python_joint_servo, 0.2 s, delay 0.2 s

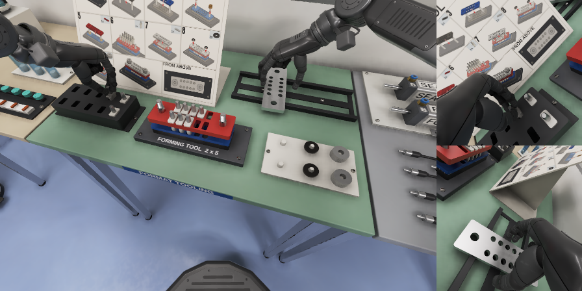R joints 107 36 -96 65 124 -66 -51, 627 -173 42, 0 0 -100, 28 96 0, 72, tips 15 3 124, 24 90 125, 6 90 125, -10 40 66, -22 39 60. L joints 109 64 -90 100 92 -55 5, 568 275 70, 6 -4 -100, -85 52 -8, 1, tips 15 -38 124, 24 -54 125, 6 -55 125, -10 -40 62, -21 -39 57. Torso joints 176. Camera 160 0 396, 58 0 -82, 0 -100 0
right.servo_j([1.871, 0.637, -1.668, 1.126, 2.164, -1.157, -0.897])
right.gripper.move(0.072)
right.move_thumb(0.015, 0.003, 0.124)
right.move_index(0.024, 0.090, 0.125)
right.move_middle(0.006, 0.090, 0.125)
right.move_ring(-0.010, 0.040, 0.066)
right.move_little(-0.022, 0.039, 0.060)
left.servo_j([1.896, 1.124, -1.575, 1.746, 1.598, -0.967, 0.093])
left.gripper.move(0.001)
left.move_thumb(0.015, -0.038, 0.124)
left.move_index(0.024, -0.054, 0.125)
left.move_middle(0.006, -0.055, 0.125)
left.move_ring(-0.010, -0.040, 0.062)
left.move_little(-0.021, -0.039, 0.057)
torso.move(0.176)

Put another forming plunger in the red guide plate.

right.servo_j([1.874, 0.638, -1.667, 1.128, 2.163, -1.158, -0.895])
right.move_little(-0.021, 0.039, 0.060)
left.servo_j([2.016, 1.100, -1.575, 1.720, 1.665, -1.065, 0.098])
left.gripper.move(0.000)
left.move_thumb(0.015, -0.041, 0.123)
left.move_index(0.023, -0.051, 0.124)
left.move_middle(0.006, -0.053, 0.124)
left.move_ring(-0.010, -0.041, 0.060)
left.move_little(-0.021, -0.040, 0.055)
torso.move(0.175)
